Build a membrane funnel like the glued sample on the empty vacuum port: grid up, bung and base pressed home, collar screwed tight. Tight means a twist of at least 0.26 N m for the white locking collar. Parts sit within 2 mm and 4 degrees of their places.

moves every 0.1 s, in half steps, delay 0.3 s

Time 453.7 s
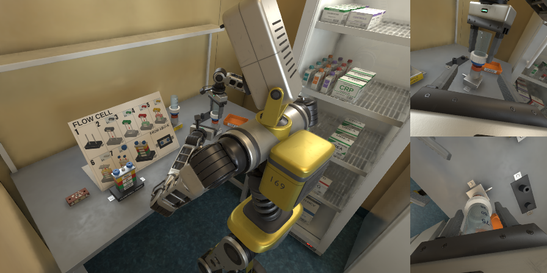C536 R524657513500600500451500587074e592618496 L515657490535514593593500464090e475661371

R501476498
R501454498500498500506e499470508
R500434500e498448512
R499418502500500500506e498432512
R499412502e501422509
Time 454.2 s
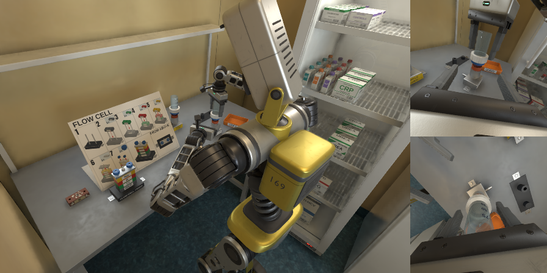C536 R524652512500600500450500587083e592615497 L515657490535514593593500464090e475661371

R495420513e493424506
R484436532e475438499
R478456541e467462496
R481474535e467478496
R489486524
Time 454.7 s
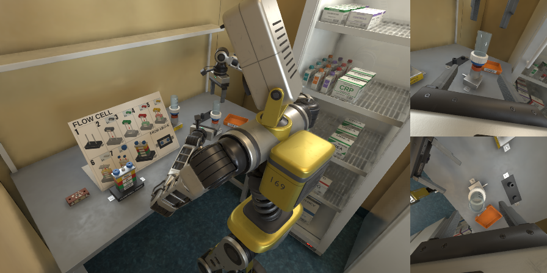C536 R522630516500600500451500587089e589596499 L516657490535514593593500464090e475661371

R496494511 L500500500
hold
hold
hold
hold
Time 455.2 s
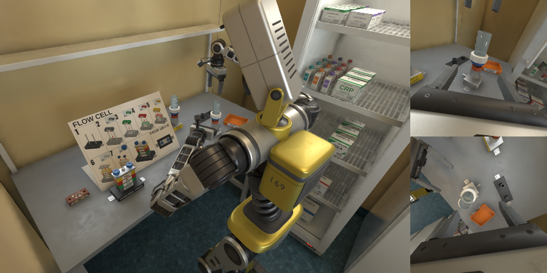C536 R519626521500600500450500587089e584593498 L515657490535514593593500464090e475661371

R500502500
R500504500
R500504500
hold
hold
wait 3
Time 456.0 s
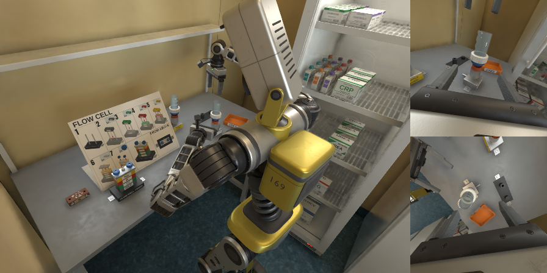C536 R519627521500600500451500587089e584593498 L515657490535514593593500464090e475661371

hold
hold
hold
hold
hold
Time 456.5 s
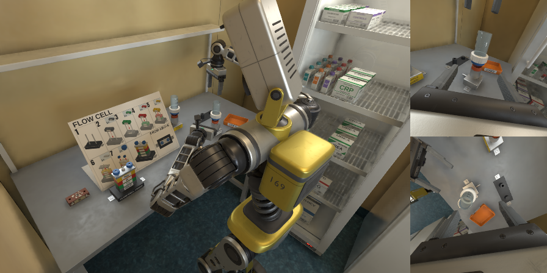C536 R519627521500600500451500587089e584593498 L515657490535514593593500464090e475661371

hold
